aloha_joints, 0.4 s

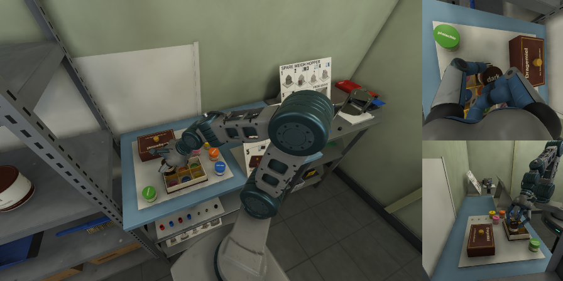R joints 53 -82 -10 139 -6 16 83, 491 80 105, 45 36 -82, 62 -78 0, 43, tips 0 -30 158, -15 0 123, 0 32 159, 23 0 95. Torso joints 575. Base. Camera 27 125 672, 62 -33 -71, -47 -88 1
[0.930, -1.429, -0.177, 2.425, -0.100, 0.279, 1.452, 0.27, 0.000, -0.030, 0.158, -0.015, 0.000, 0.123, 0.000, 0.032, 0.159, 0.023, 0.000, 0.095, 0.575, 0.000, 0.000, 0.000]

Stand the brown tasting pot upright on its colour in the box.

[0.919, -1.423, -0.134, 2.456, -0.096, 0.205, 1.448, 0.18, 0.000, -0.022, 0.155, -0.021, 0.000, 0.114, 0.000, 0.019, 0.155, 0.024, 0.000, 0.099, 0.575, 0.000, 0.000, 0.000]
